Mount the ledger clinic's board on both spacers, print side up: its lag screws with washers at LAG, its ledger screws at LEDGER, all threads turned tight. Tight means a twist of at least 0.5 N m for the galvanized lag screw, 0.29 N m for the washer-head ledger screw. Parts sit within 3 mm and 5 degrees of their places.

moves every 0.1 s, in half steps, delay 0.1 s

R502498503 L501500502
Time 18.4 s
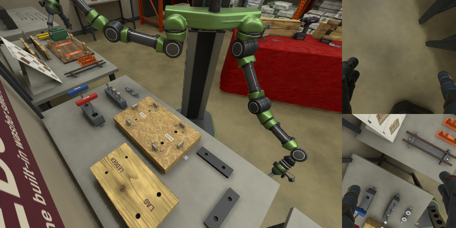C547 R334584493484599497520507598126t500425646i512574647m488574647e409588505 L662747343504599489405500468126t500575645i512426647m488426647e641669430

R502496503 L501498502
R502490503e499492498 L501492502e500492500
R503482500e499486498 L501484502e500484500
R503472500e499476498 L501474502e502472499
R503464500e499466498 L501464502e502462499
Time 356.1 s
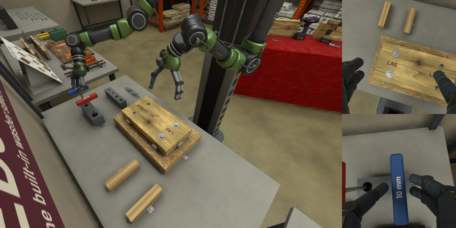C547 R368635421469589467428500570034t500474646i512525647m488525647e453562478 L491598373483591463417507555116t500568646i512434647m488434647e584587417

Rt500505500i500495500m500495500
hold
Rt500505500i500495500m500495500
Rt500505500i500495500m500495500
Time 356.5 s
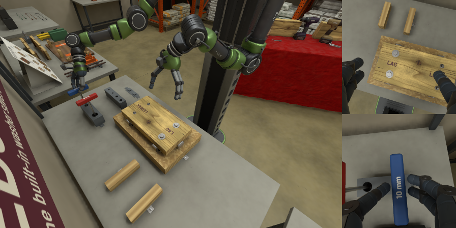C547 R368635421469589467428500570026t500478646i512521647m488521647e453562478 L491598373483591463417507555116t500568646i512434647m488434647e584587417

Rt500505500i500495500m500495500
Rt500505500i500495500m500495500
Rt500501500i500495500m500499500
Rt500504499i500498499m500497499
Rt500508497i500496498m500494498
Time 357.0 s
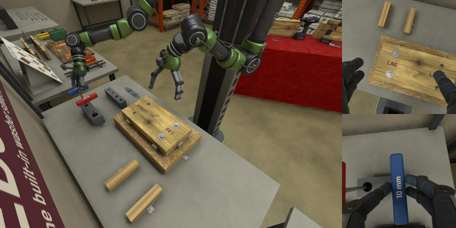C547 R368635421468589467428500570019t500481646i512517647m488517647e453562478 L491598373483591463417507555116t500568646i512434647m488434647e584587417

Rt500511495i500494497m500492497
R503490500t500510496i500493497
R503472500t500510496i500492497m500491497
R503446500
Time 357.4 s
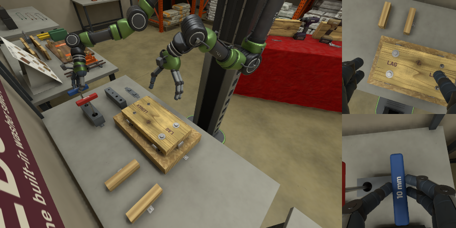C547 R368635421469589467428500570017t500483645i512517646m488517647e453562478 L491598373483591463417507555116t500568646i512434647m488434647e584587417

R503416500
R513396504
R537392517
R565404532
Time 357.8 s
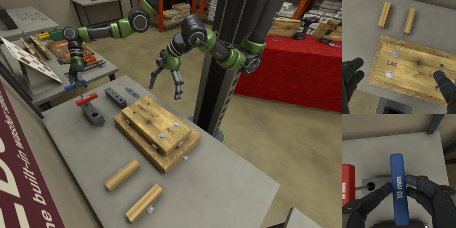C547 R368625421468589467429500570017t500483645i512517646m488517647e455565479 L491598373483591463417507555116t500568646i512434647m488434647e584587417

R596426546
R615444555
R628454557
R634458545
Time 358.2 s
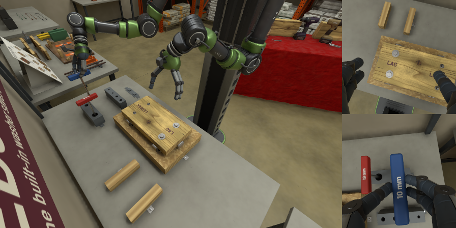C547 R379613426468589467429500570017t500483645i512517646m488517647e467573483 L491598373483591463417507555116t500568646i512434647m488434647e584587417

R636458518500496500500
R636458487500494500500
R631456459500492500500
R625456436501492499500
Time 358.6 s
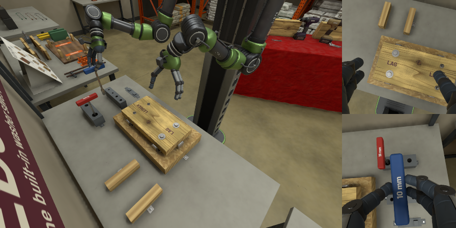C547 R399606431468589467428500569017t500483645i512517646m488517647e483582488 L491598373483591463417507555116t500568646i512434647m488434647e584587417

R621456426501490499500
R618458421500490500500
R618462418499490499500
R617470414499492499500
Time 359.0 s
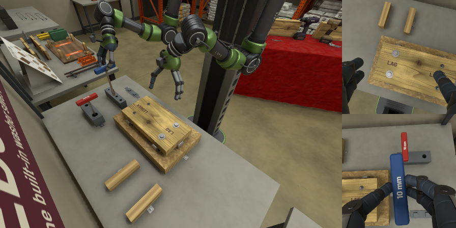C547 R418600421470589467425499566017t500483645i512517646m488517647e492584487 L491598373483591463417507555116t500568646i512434647m488434647e584587417

R614484411
R610498406
R606510408
R594518413
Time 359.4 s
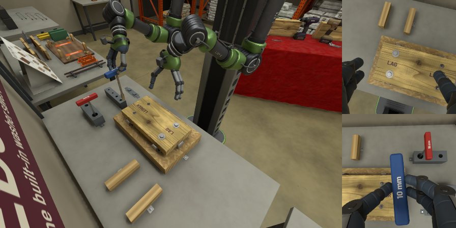C547 R435597407471589466423500564017t500483645i512517646m488517647e498585486 L491598373483591463417507555116t500568646i512434647m488434647e584587417

R574522433
R553524454
R530524476
R516522490
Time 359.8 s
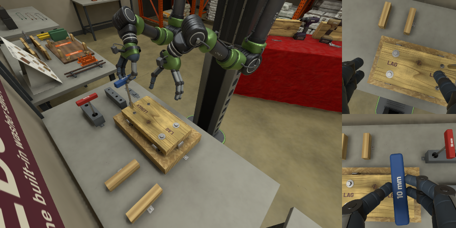C547 R447601395471589466423500563017t500483645i512517646m488517647e502586485 L491598373483591463417507555116t500568646i512434647m488434647e584587417

R506514497499498501500
hold
hold
hold
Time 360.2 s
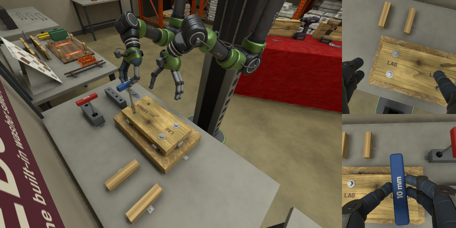C547 R449604394471589465422500563017t500483645i512517646m488517647e503586486 L491598373483591463417507555116t500568646i512434647m488434647e584587417

hold
R501506507
R501512513500502500500
R500516514
R501516510
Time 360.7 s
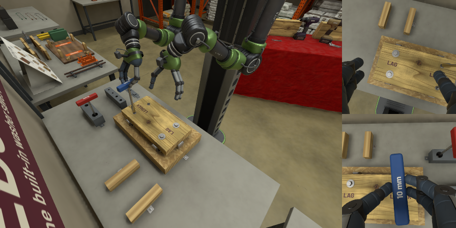C547 R449604394471589465422500563017t500483645i512517646m488517647e503586486 L491598373483591463417507555116t500568646i512434647m488434647e584587417

R500516506
R501516501t500509497m500490496
R501510501
hold
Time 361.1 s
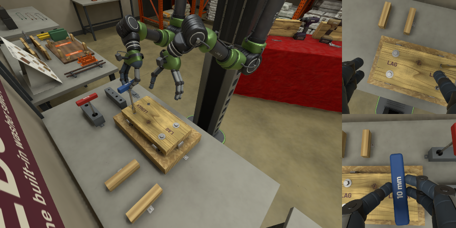C547 R449607395471589465423500563017t500483645i512517646m488517647e504586488 L491598373483591463417507555116t500568646i512434647m488434647e584587417

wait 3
Rt500505499i500496499m500495499 Lt500502500i500498500m500498500
Rt500501500i500499500m500499500
R501496501t500499500i500502500m500502500 Lt500501500
R501492501t500497500i500503500m500503500 L499498501
